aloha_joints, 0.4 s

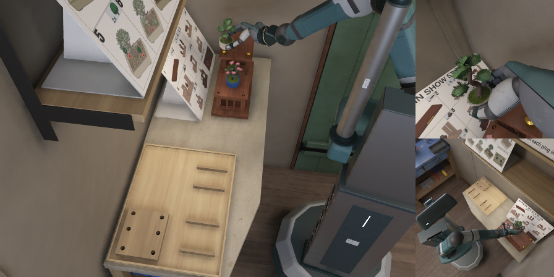R joints -75 26 110 -22 70, 193 656 1126, -39 76 -52, 89 45 0, 48, tips 15 14 125, 21 77 126, 4 77 125. Torso joints 684. Base. Camera -950 292 2010, 59 23 -77, 36 -93 0
[-1.317, 0.458, 1.926, -0.383, 1.214, 0.50, 0.015, 0.014, 0.125, 0.021, 0.077, 0.126, 0.004, 0.077, 0.125, 0.684, 0.000, 0.000, 0.000]

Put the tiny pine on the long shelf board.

[-1.319, 0.456, 1.928, -0.383, 1.214, 0.34, 0.016, 0.025, 0.123, 0.021, 0.071, 0.125, 0.004, 0.071, 0.124, 0.684, 0.054, 0.000, -0.001]
